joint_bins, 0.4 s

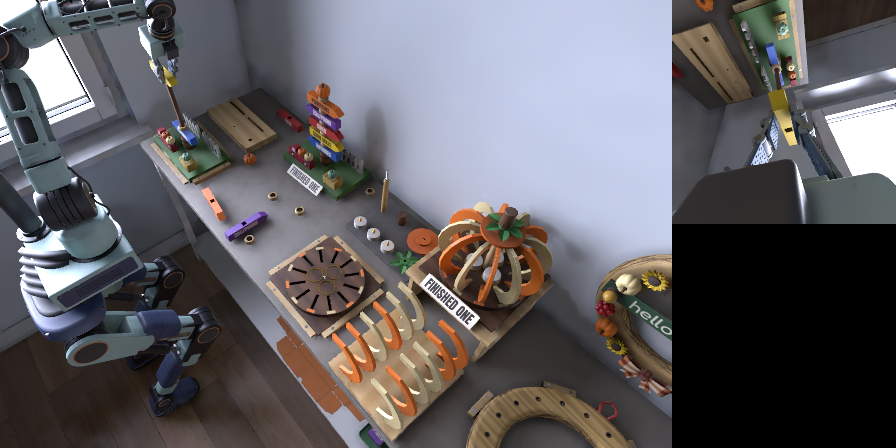R joints -81 33 -97 94 58 98 74, 429 225 327, -2 44 -90, -100 -2 1, 21. Torso joints 222. Base. Camera 95 -972 1053, 39 49 -78, 77 -63 -1

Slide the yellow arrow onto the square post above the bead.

131 130 132 132 130 124 125 19 128 128 128 128
